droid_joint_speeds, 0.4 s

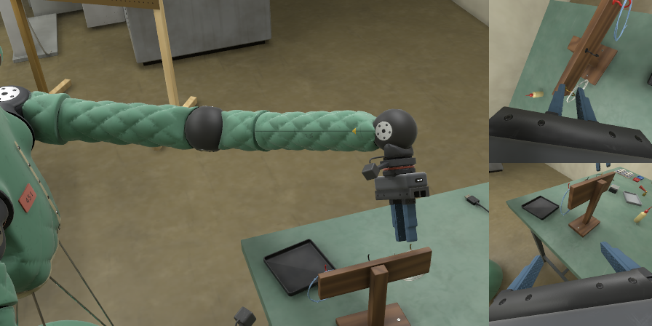R joints 19 47 24 112 87 -95 129, 678 -554 146, 56 59 -58, 82 -47 32, 110. L joints 86 -14 -51 37 -98 82 -112, 964 -359 196, -2 -63 -78, -38 73 -57, 22. Torso joints 482. Camera 617 -1241 1074, 4 80 -59, 99 -10 -8

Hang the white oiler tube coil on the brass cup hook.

[-0.01, -0.01, 0.00, 0.00, -0.01, 0.00, -0.01, 0.00, 0.05, 0.14, 0.10, 0.19, 0.00, 0.18, 0.10, 0.43, 0.008]
